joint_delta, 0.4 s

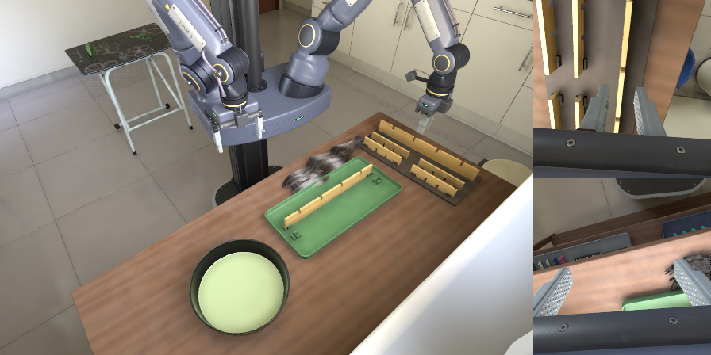R joints -17 4 -8 137 -27 46 29, 279 -199 163, 0 0 -100, 0 100 0, 110. L joints 9 30 -12 101 -19 45 7, 445 354 104, 0 0 -100, -23 97 0, 26. Torso joints 512. Base. Camera 946 -443 748, -62 30 -72, 47 88 -4

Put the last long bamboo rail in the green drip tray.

R500500500500500500500500 L508536503469503494494500
